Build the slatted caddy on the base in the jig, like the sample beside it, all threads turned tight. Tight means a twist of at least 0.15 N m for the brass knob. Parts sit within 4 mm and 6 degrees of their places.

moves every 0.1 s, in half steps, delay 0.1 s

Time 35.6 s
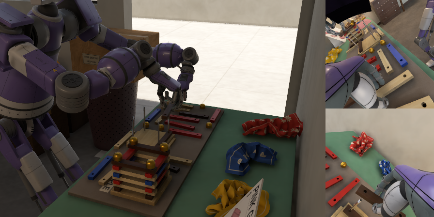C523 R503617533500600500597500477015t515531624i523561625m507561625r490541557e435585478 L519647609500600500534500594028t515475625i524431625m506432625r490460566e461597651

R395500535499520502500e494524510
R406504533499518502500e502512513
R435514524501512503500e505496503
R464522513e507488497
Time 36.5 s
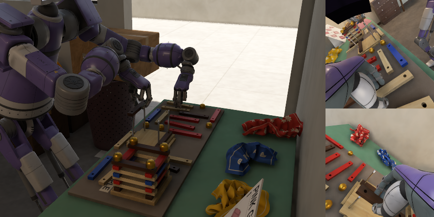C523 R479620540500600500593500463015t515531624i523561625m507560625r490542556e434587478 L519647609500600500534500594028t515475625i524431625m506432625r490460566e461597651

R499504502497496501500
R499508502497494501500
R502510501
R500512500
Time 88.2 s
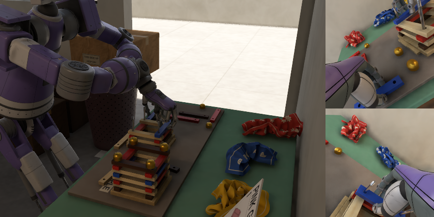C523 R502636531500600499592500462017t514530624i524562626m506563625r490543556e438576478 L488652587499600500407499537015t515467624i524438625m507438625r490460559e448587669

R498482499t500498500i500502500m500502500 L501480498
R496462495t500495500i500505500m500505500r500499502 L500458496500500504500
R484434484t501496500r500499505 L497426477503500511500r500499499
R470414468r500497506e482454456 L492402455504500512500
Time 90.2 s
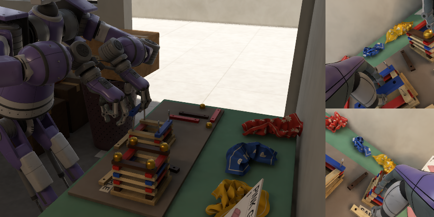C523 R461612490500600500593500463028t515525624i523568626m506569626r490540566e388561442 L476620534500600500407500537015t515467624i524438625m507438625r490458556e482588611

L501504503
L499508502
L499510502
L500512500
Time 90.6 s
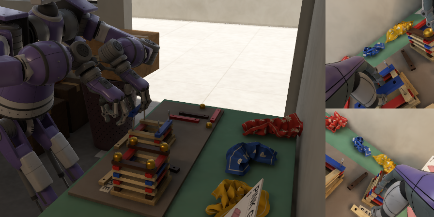C523 R461612490500600500593500463028t515525624i523568626m506569626r490540566e388561442 L476621534500600500407500537015t515467624i524438625m507438625r490458556e482588612

L500512500
L500512500t503482494i498510497r500499500
L500512500
L500510500
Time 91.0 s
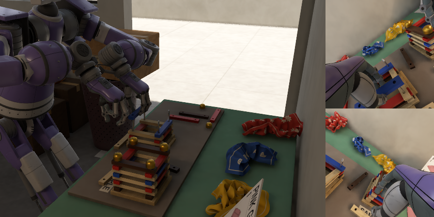C523 R461612490500600500593500463028t515525624i523568626m506569626r490540566e388561442 L476624534500600500407500537015t515467624i524438625m507438625r490457556e481589612

L500510500
L500512500
L500512500
hold
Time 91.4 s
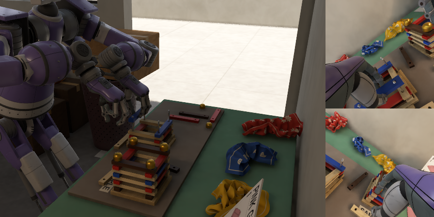C523 R461612490500600500593500463028t515525624i523568626m506569626r490540566e388561442 L476626534500600500407500537015t516467624i524438625m507438625r490457556e480590613

hold
hold
L500514500
L500530500
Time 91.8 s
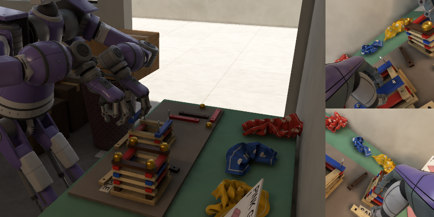C523 R461612490500600500593500463028t515525624i523568626m506569626r490540566e388561442 L476627534500600500407500537015t516467624i524438625m507438625r490457556e480591613

L502540501
L500538500e495510509
L500528500
L500516500
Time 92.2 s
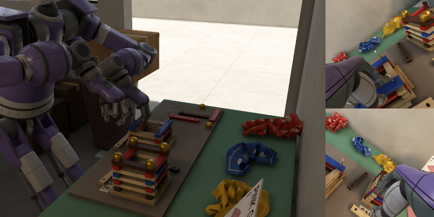C523 R461612490500600500593500463028t515525624i523568626m506569626r490540566e388561442 L476635534500600501407500537015t516468624i524438625m507438625r490457556e479594614

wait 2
L500500500
hold
Lt501486495i499508497m499507497
Lt500495499i499503499m500502499
L500498500t500501500i500499500m500499500
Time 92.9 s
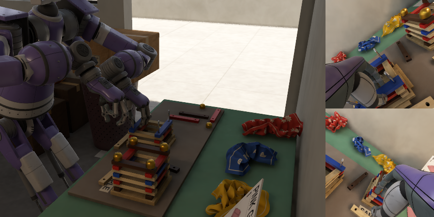C523 R461612490500600500593500463028t515525624i523568626m506569626r490540566e388561442 L476636534500600500407500537015t516468624i524438625m507438625r490457556e478594615

Lt500501500i500498500
L500496500t500501500i500498500m500498500
L496482500t500502500i500498500m500498500
L486464501503502499500i500498500m500498500
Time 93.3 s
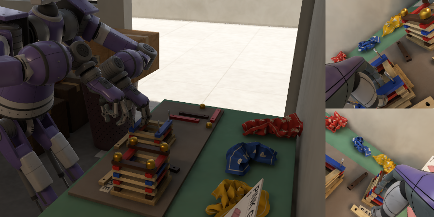C523 R461612490500600500593500463028t515525624i523568626m506569626r490540566e388561442 L476636534500600500407500537019t515470624i524436625m507436625r490457556e478594615

L457448502509506496500r500500501
L428442504515512495500t500501500r500502505e517470436
R498500499 L407456496520518491500t500501500r500503506e525434403
L406480486526522488500r500502507e525394373
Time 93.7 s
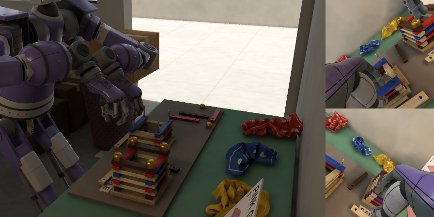C523 R462612490500600500593500463028t515525624i523568626m506569626r490540566e388561442 L468626535503600505409500541023t515471624i524434625m507434625r490457558e481591607

L439518473528522484500t500501500r500501505e508398377
L476554462528522484500e490430399
L500578465521518489500r500500502e483472431
L509586473511510493500e482508459
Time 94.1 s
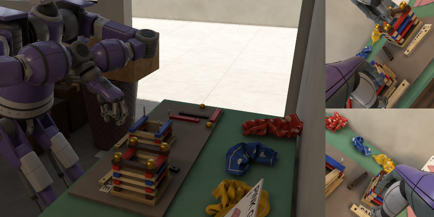C523 R461612490500600500593500463028t515525624i523568626m506569626r490540566e388561442 L455629530516596523417501556024t515472624i524434625m507434625r490460565e482572583

L508572486505506496500
L500546496
L500524500
L500508500
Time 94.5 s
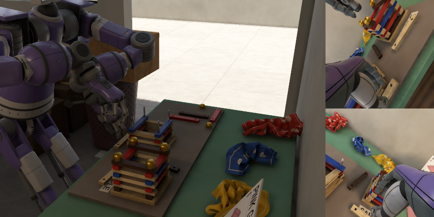C523 R461612490500600500593500463028t515525624i523568626m506569626r490540566e388561442 L456643527521594527420500560024t515472624i524434625m507434625r490460566e480575577

hold
hold
L500512500
L500522500
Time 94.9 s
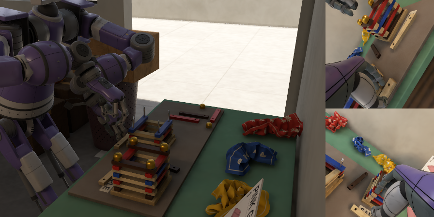C523 R461612490500600500593500463028t515525624i523568626m506569626r490540566e388561442 L456645527521594527420500560024t515472624i524434625m507434625r490460566e479577578

L500524500
L500518500
L500510500
L499506502502500501500
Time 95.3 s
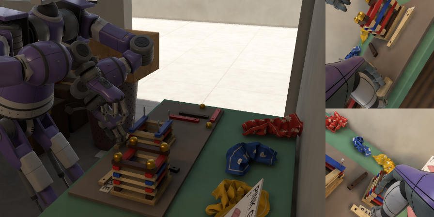C523 R461612490500600500593500463028t515525624i523568626m506569626r490540566e388561442 L456648526521594527420501560023t515472624i524434625m507434625r490460566e479579577

hold
hold
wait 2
L497504493
L493504484i501499501
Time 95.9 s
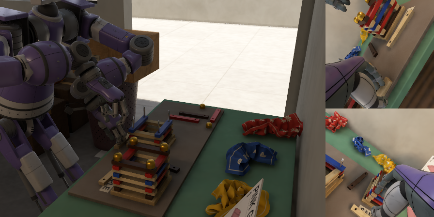C523 R461612490500600500593500463028t515525624i523568626m506569626r490540566e388561442 L456649526521594527420501560023t515472624i523434625m507434625r490460566e479579577

L487504471i501498501
L484504465
L481504458i502495501
L480502455
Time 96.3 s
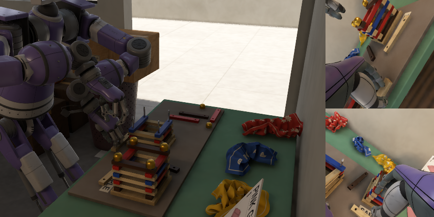C523 R461612490500600500593500463028t515525624i523568626m506569626r490540566e388561442 L454649521521594528420500560022t515472624i523437625m507434625r490460566e476580573

L480502455i502494501
L481504458i502494501
L484504465
L486502468i502494502
